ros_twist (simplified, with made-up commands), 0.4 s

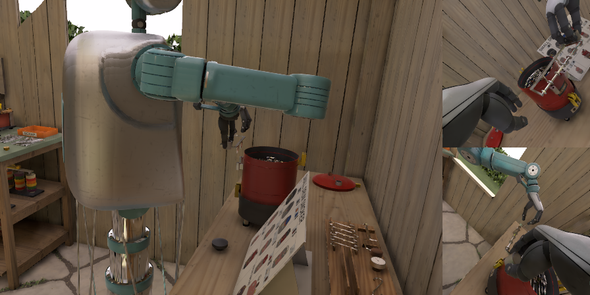R 317 30 1104, 6 9 -99, 59 80 11, 20, tips 15 29 124, 22 64 125, 4 66 126. L 465 229 1095, 16 -21 -97, -57 78 -26, 21, tips 15 -29 125, 21 -64 125, 4 -65 125. Base. Camera -166 -969 1401, 41 87 -27, 91 -41 6

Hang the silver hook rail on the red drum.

right_twist: {linear: {x: 0.001, y: 0.000, z: -0.010}, angular: {x: 0.00, y: 0.00, z: 0.00}}
right_gripper: {position: 0.005}
right_thumb: {thumb_x: 0.000, thumb_y: 0.000, thumb_z: 0.000}
right_index: {index_x: 0.000, index_y: 0.000, index_z: 0.000}
right_middle: {middle_x: 0.000, middle_y: 0.000, middle_z: 0.000}
left_twist: {linear: {x: 0.000, y: 0.000, z: 0.000}, angular: {x: 0.00, y: 0.00, z: 0.00}}
left_gripper: {position: 0.021}
left_thumb: {thumb_x: 0.000, thumb_y: 0.000, thumb_z: 0.000}
left_index: {index_x: 0.000, index_y: 0.000, index_z: 0.000}
left_middle: {middle_x: 0.000, middle_y: 0.000, middle_z: 0.000}
cmd_vel: {linear: {x: 0.000, y: 0.000}, angular: {z: 0.000}}
